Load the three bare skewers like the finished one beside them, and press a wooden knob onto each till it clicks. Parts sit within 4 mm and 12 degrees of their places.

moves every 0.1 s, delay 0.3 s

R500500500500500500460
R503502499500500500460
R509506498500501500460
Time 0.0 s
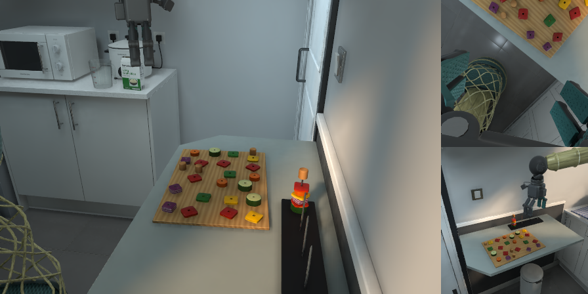C525 R454545457501600500523500403112e389469357

R519513495500502500468
R529522492500503500500
R535530489500505500500e519515504
R538535488500506500500e521517504
R538538488500507500500e522517506
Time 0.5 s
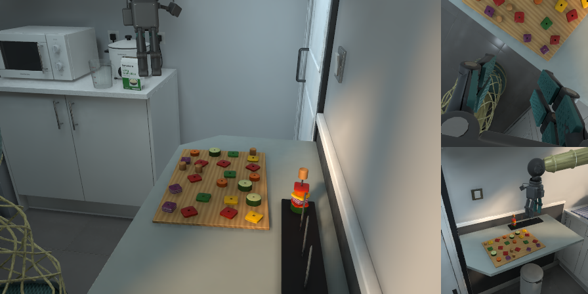C525 R460549455500600500521500402060e391470358

R537539489500507499500e522517508
R535539490500506499500e521517508
R535541490500506499500e521518509
R535541490500506499500e522520510
R535541490500507499500e522521510
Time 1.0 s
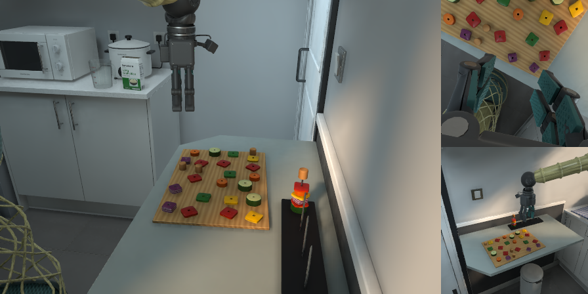C525 R481569449500600500509500400060e403479362

R535540489500507499500e522522511
R535540489500506499500e522523512
R536540489500506499500e522525513
R537539490500506499500e522526514
R536538490500506499500e521527514
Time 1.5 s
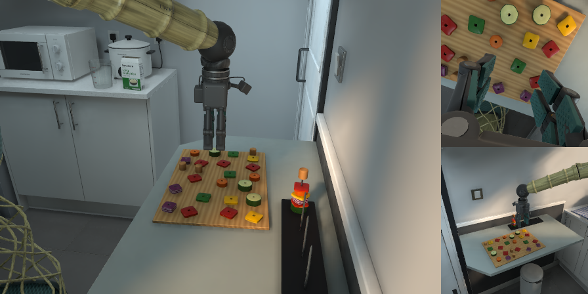C525 R500592443499600500497500400060e415490367

R534535490500506499500e519526514
R527527493500504499500e515523511
R518518496e509515507
R509509498
hold
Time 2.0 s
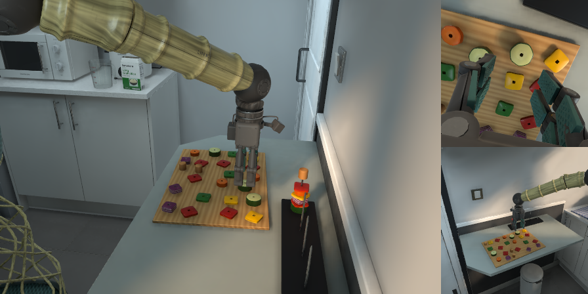C525 R519612437499600500486500401060e427505375

hold
hold
hold
hold
hold
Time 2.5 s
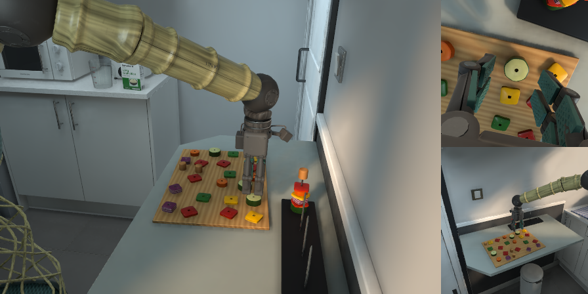C525 R523616436500600500486500401060e430509378

hold
R500499501
hold
R499499501
hold
R500500500500500500489
R500503500
R500507500
R500510499
R500512499
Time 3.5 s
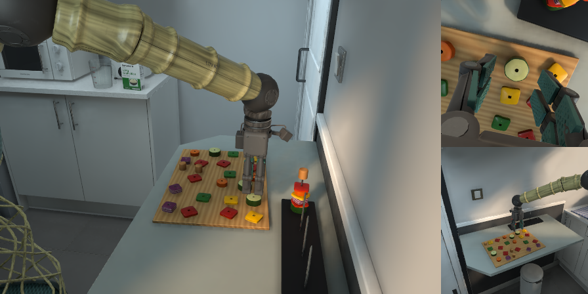C525 R523616436500600500486500401052e430509378

R500514499
R500514499
R500511500
R500507501
R499503501
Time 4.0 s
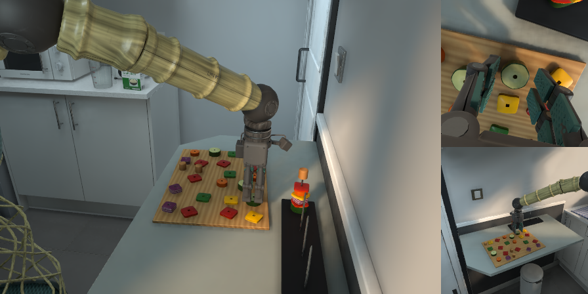C525 R523622435500600500486500401049e431512378

R499501500
hold
R500500500500501500485
hold
R499499501
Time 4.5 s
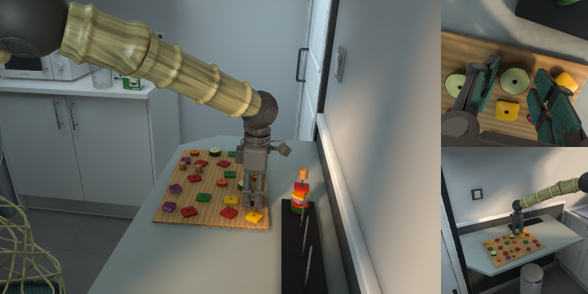C525 R523625435500600500486500401049e432513379

hold
hold
hold
R500492500e498499496
R500483500e496495495
R502468499e493487496
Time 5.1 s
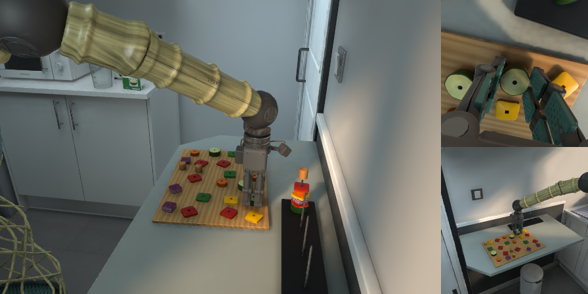C525 R523625435500600500485500401036e432513379

R504457496e491483496
R511451490e492485496
R517453483e494490497
R524460475
R530467470
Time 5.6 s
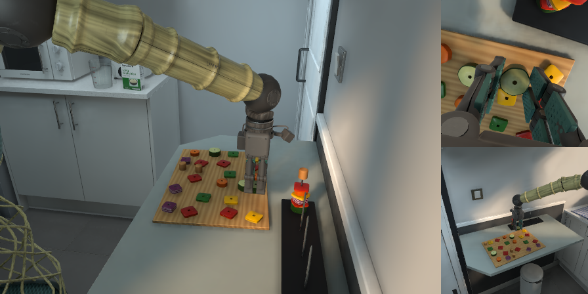C525 R524613434500600500485500401036e429509377

R534476466
R536486465
R536496464e514525511
R533504468500499499500
R524507476
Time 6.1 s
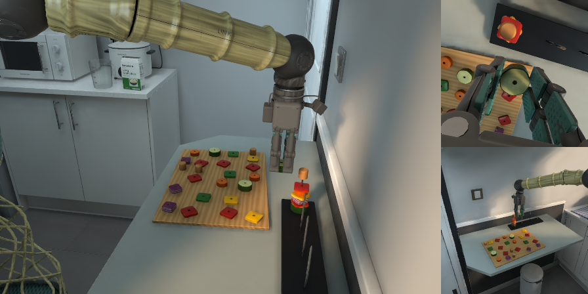C525 R536593422500600500485500401036e429508378

R515506486
R506503495
hold
hold
hold
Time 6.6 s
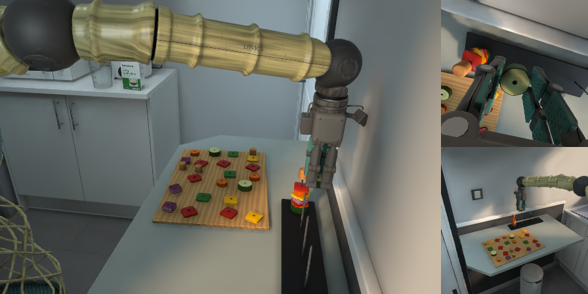C525 R553593405499600501486501401036e436520384

R495500501
R490500501
R487500501
R486502502
R489506502
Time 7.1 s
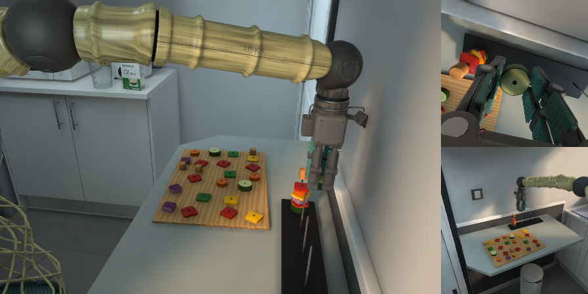C525 R554593405500600500486500401036e435519384

R494508502
R498508501
R499508501
R499510500
R500514500
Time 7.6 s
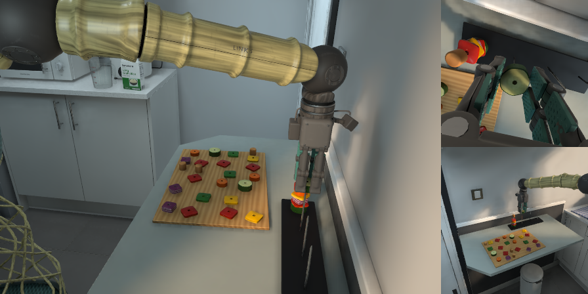C525 R547596405500600500486500401036e432516378

R500525501e504514499
R500535501e505519498
R500540500
R500538499
R499527500
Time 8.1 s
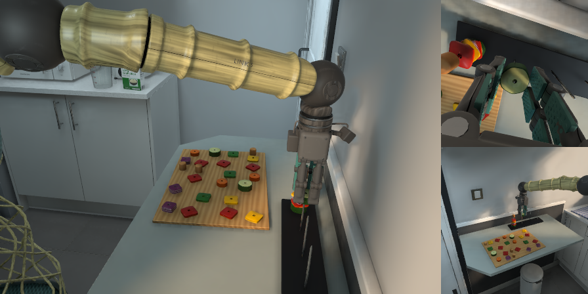C525 R547604405500600500486500401036e433519378

R499517500
R499510501
R499507501
hold
hold
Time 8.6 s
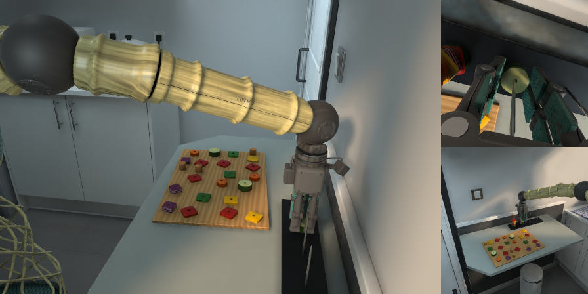C525 R547622405500600500486500401036e436527378

hold
hold
R500500500500500500513
hold
hold
hold
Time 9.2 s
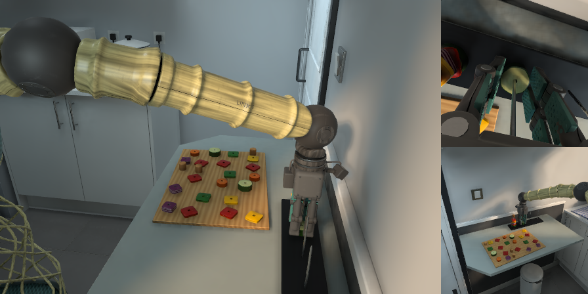C525 R547623405500600500486500401036e436528379

R499499501
hold
hold
hold
R500492500
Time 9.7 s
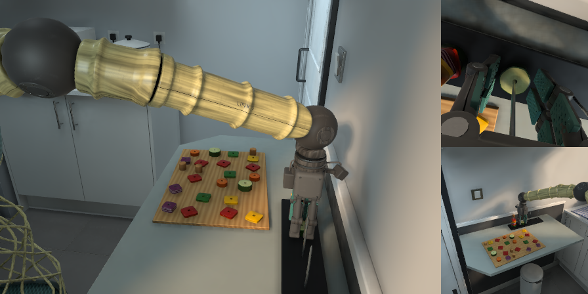C525 R547624405500600500486500401049e436528379

R500483501
R499468501e496487497
R498457501e494482496
R497452501e493478497
R493455504500499500497e492476496
R484467508500494500500e489476490
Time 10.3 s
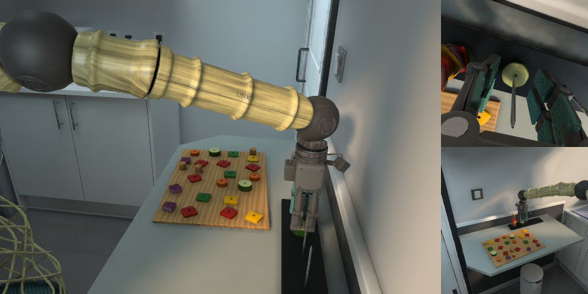C525 R547619405500600500486500401049e435525378

R477480510500489500500e486480484
R475491510500485501500e487487483
R476498510500482501500e489491484
R476504511500481500500e489492484
R476507510500482500500e491496485
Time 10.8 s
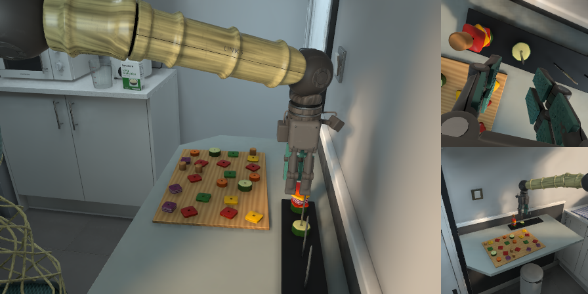C525 R541597408501600500494500400046e429512372

R477508510500482500500e493500486
R478511510500481500500
R479513509500481501500
R480514509500481501500
R481515509500481500500
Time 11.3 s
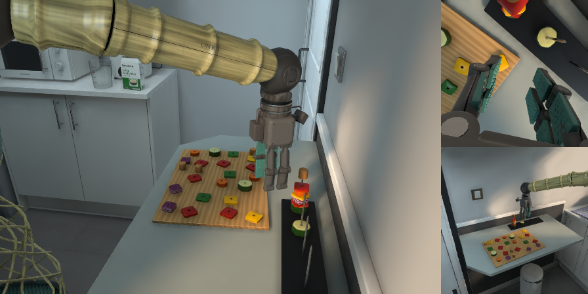C525 R528599413501600500529500404046e423509364

R481516509500481500500e496507489
R481516508501482500500
R482517507501482500500
R482519508500481500500
R483519508500482501500
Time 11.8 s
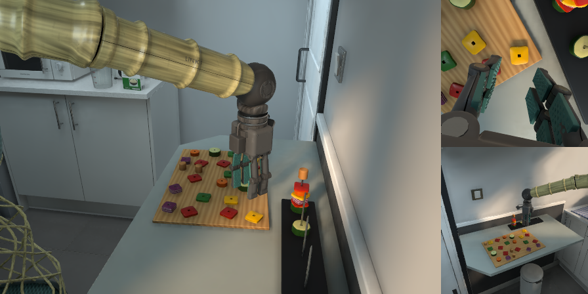C525 R517607418500600499561499421046e420510358

R486516507500488501500
R489513504500494500500e500508495
R494507502e499505496
hold
R500499501500500500500
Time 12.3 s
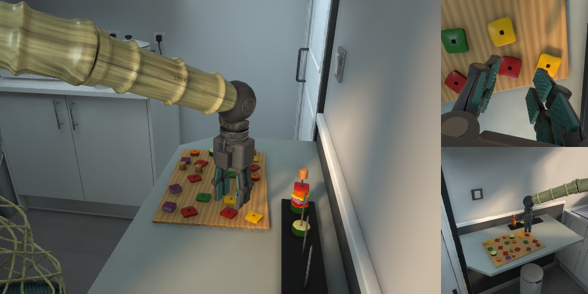C525 R508617421500600500583500444046e419513355

hold
hold
R500503500
R500507501500499500500
R499512501
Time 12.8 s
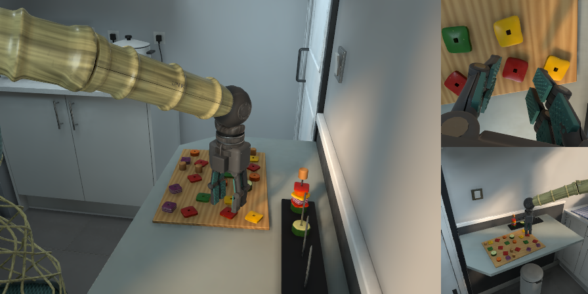C525 R507619422500600500584500446046e419515354

R499515501
R500513500
R500509500
hold
R499500501
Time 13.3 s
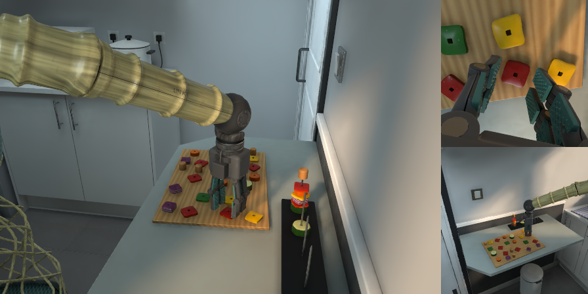C525 R507624422500600500585500447046e420516354

R499499501500500500486
hold
hold
hold
hold
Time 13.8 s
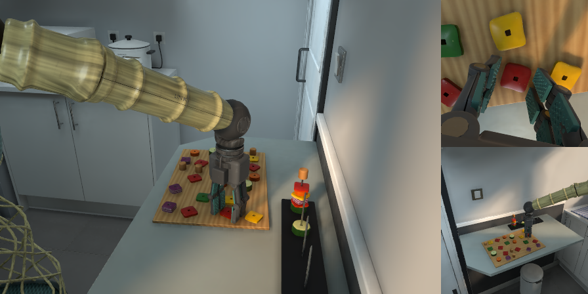C525 R506627422500600500585500447043e421517355

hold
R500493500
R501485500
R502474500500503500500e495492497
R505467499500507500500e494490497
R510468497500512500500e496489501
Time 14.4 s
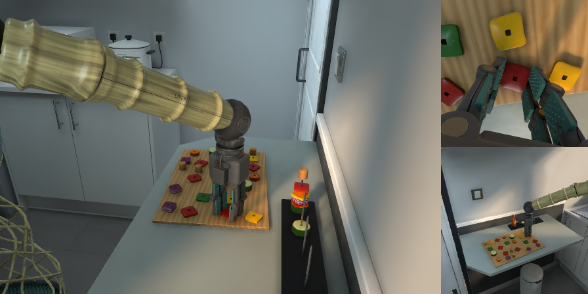C525 R507626422500600500585500447033e421517355

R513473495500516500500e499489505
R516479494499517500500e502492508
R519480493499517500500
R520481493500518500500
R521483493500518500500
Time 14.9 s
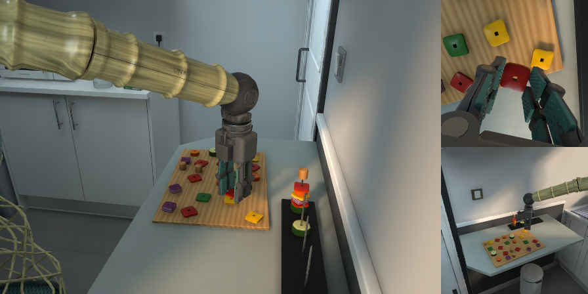C525 R511611420500600501574500433035e419512355

R522485492500517500500
R524487492500517500500
R525488491499518500500e509502514
R525490491499518500500
R525492491500517500500
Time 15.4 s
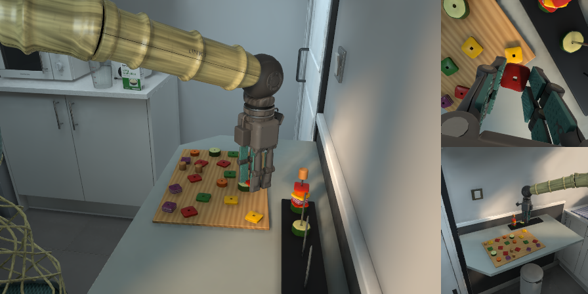C525 R522601416500600500548500412033e421509361

R525494491500517499500
R526495491500518499500
R526496490499518500500
R527498490499517500500
R526501491499515499500
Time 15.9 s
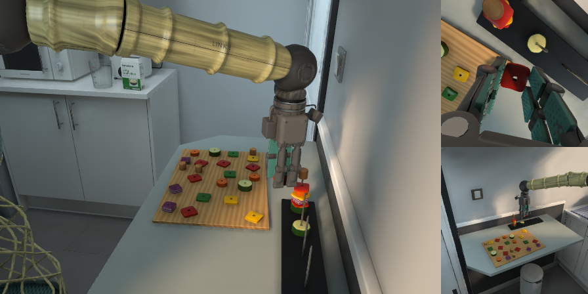C525 R536596411500600501516501401033e427511370

R521501492500510499500
R514501494500505499500
R507500497
R502499500
hold
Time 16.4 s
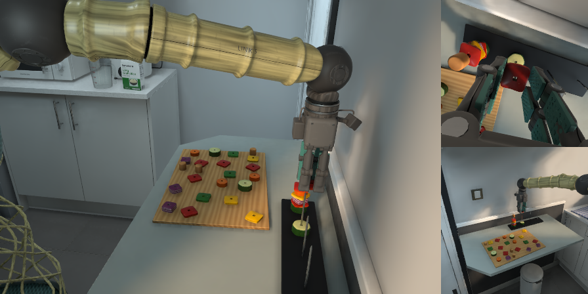C525 R550595405500600501487500401033e434518382

hold
R495500501e498499493
R491500502e495496489
R488500502
R488500503
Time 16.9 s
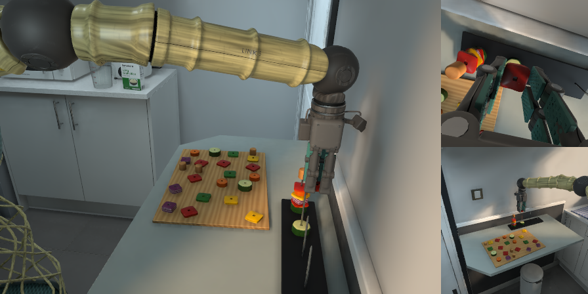C525 R552595404500600500486500401033e435519383

R491502503
R495504501
R497506500
R499508500
R500510501
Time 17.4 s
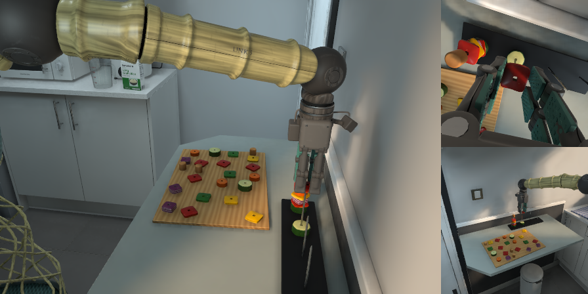C525 R547596406501600500486500401033e432516378

R500514501
R499524501
R499534500e505517498
R499535500
R500529500
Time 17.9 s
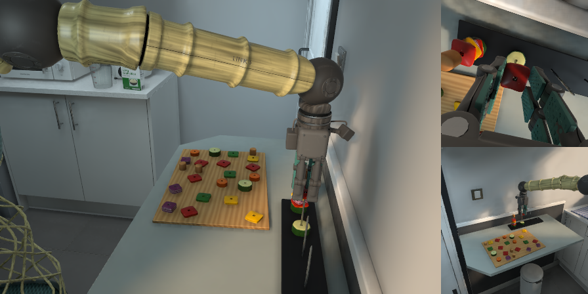C525 R547602405500600500486500401033e433518377

R499521501
R499514502
R499507501
hold
hold
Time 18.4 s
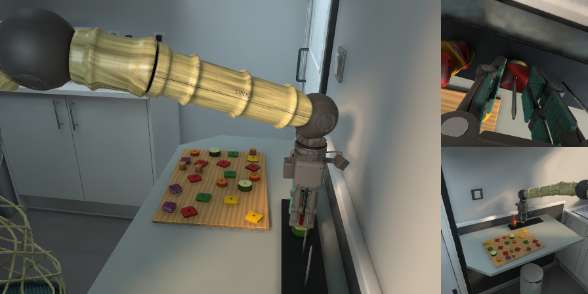C525 R547618405500600500486500401033e435525377

hold
hold
R500499501
R500499501500500500512
hold
hold
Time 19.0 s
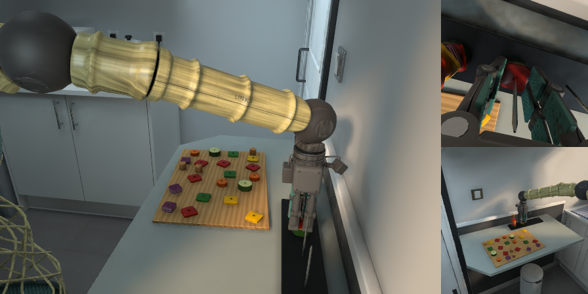C525 R547620405500600500486500401033e435526378

hold
hold
hold
R500493500
R499484500
R499470501e496488497
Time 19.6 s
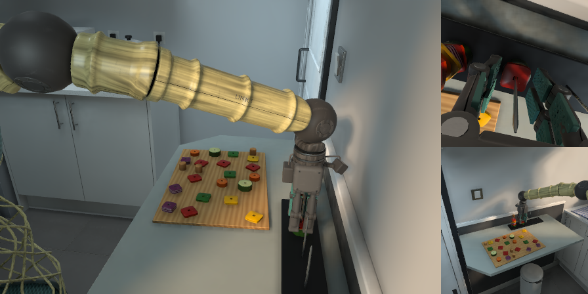C525 R547620405500600500486500401046e435526378

R498461501e495484497
R495459502e493480496
R488465504500501500493
R474472508
R460481512500502501500
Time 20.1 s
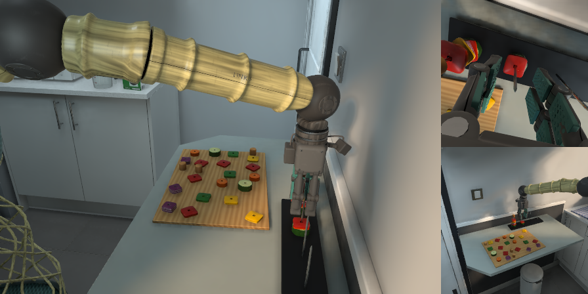C525 R546607405501600500486500401046e433521377

R451489514500503501500e474473472
R449497515500504501500e475479472
R448504515500504501500e476481475
R450508514500504501500e478484479
R450512515500504501500e481488481
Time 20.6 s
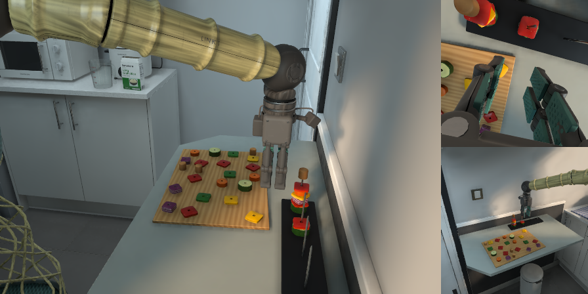C525 R527596411501600500482500402039e423506366

R450515515500504501500e483491483
R451518515500504501500e485492486
R452521514500504501500e487494489
R453522514500504501500e490495491
R454524514500504501500e493497493
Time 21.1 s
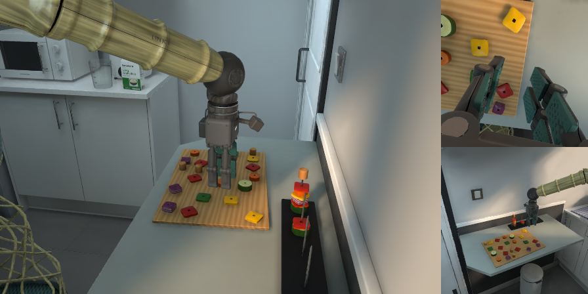C525 R500602418501600500474500403039e411497354

R459524512500504501500e495497496
R463523511501503501500e497499498
R473517508501502501500e499499499
R484510505500501500500
R493504502
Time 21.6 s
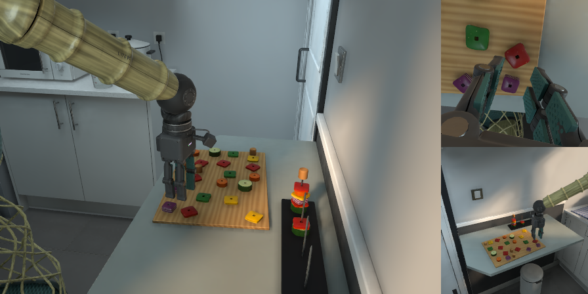C525 R476615425501600500467500406039e406494350

R498501501
hold
hold
R500503501500499500500
R500507502
